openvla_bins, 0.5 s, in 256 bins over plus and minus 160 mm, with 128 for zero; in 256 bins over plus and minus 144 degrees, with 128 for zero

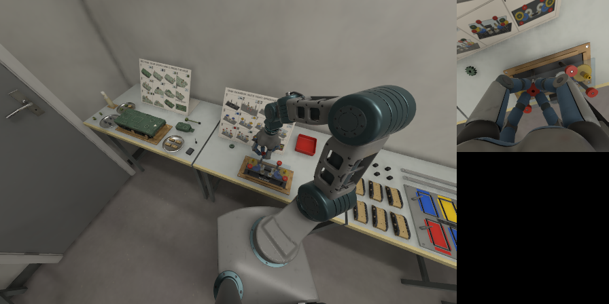R 178 3 766, 0 58 81, 7 81 -58, 19, tips 0 -18 158, 19 0 157, 0 20 158, -19 0 157. Base. Camera 755, 0 -58 -82

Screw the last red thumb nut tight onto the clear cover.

128 135 137 128 128 128 7 128 128 128 128 128 128 128 128 128 128 128 128 128 128 128
